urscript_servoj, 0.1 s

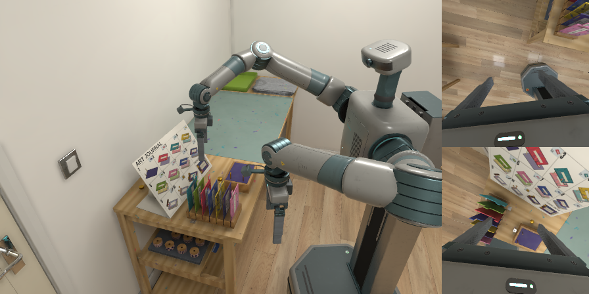R joints 119 19 -126 77 -59 73 -131, 709 -144 272, 3 -1 -100, -6 -100 1, 128. L joints 141 53 -134 124 113 -75 57, 473 311 289, 0 0 -100, 0 -100 0, 128. Torso joints 711. Base. Camera 612 986 1013, 1 -84 -55, -100 1 -4
servoj([2.0716, 0.3313, -2.1943, 1.3471, -1.0231, 1.2728, -2.2937]) # right
rq_move(0) # right
servoj([2.4530, 0.9312, -2.3407, 2.1699, 1.9767, -1.3078, 0.9881]) # left
rq_move(0) # left
set_torso([0.711])
set_base([0.000, 0.000, 0.0000])

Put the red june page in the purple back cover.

servoj([2.0722, 0.2507, -2.2096, 1.4242, -1.0942, 1.1644, -2.0074]) # right
servoj([2.4523, 0.9321, -2.3415, 2.1718, 1.9748, -1.3064, 0.9892]) # left
set_base([0.000, 0.000, -0.0002])
